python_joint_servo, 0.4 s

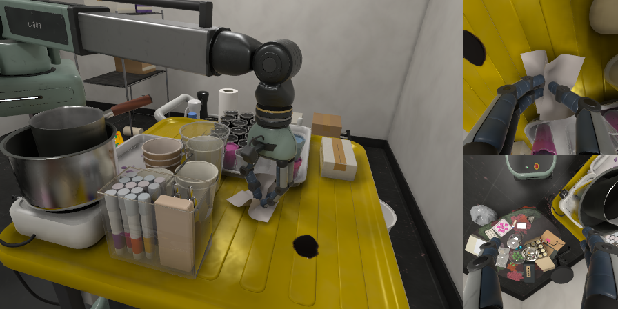R joints -25 109 178 0 -109 -65, 561 73 240, 0 0 -100, 0 100 0, 126, tips 0 -75 146, 12 74 147, -12 74 147. L joints 33 88 272 0 -86 -11, 636 549 18, 2 1 -100, -93 -38 -3, 5, tips 0 20 145, 12 -2 147, -12 0 146. Torso joints 633. Camera 998 258 338, -77 45 -45, 49 87 4
right.servo_j([-0.443, 1.899, 0.178, -0.001, -1.899, -1.129])
right.gripper.move(0.126)
right.move_thumb(0.000, -0.075, 0.146)
right.move_index(0.012, 0.074, 0.147)
right.move_middle(-0.012, 0.074, 0.147)
left.servo_j([0.574, 1.528, 0.272, 0.002, -1.501, -0.186])
left.gripper.move(0.005)
left.move_thumb(0.000, 0.020, 0.145)
left.move_index(0.012, -0.002, 0.147)
left.move_middle(-0.012, 0.000, 0.146)
torso.move(0.633)

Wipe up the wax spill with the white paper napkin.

left.servo_j([0.574, 1.606, 0.271, 0.002, -1.578, -0.188])
left.gripper.move(0.000)
left.move_thumb(0.000, -0.007, 0.132)
left.move_index(0.012, 0.016, 0.135)
left.move_middle(-0.012, 0.020, 0.135)
